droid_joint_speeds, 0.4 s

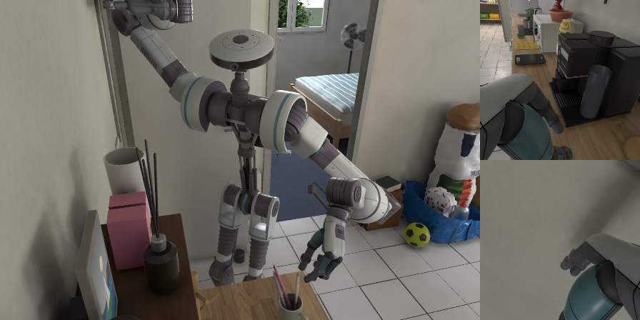R joints 6 129 65 133 -114 72 -1, 411 -111 916, 79 60 11, 60 -80 2, 119, tips 21 -14 152, 30 130 154, 6 130 155. L joints -14 47 41 136 51 -79 67, 464 485 245, 39 -42 -82, -73 -68 0, 11, tips 22 -36 153, 23 -81 155, 9 -54 93. Torso joints 569. Camera 1200 708 997, -76 -45 -47, -52 86 0

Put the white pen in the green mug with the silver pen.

[0.00, 0.00, 0.00, 0.00, 0.00, 0.00, 0.00, 0.00, 0.000, 0.000, 0.000, 0.000, 0.000, 0.000, 0.000, 0.000, 0.000, 0.11, 0.18, 0.20, -0.07, 0.26, -0.18, 0.00, 0.91, 0.000, 0.000, 0.000, 0.000, 0.000, 0.000, 0.000, 0.000, 0.000, 0.000]
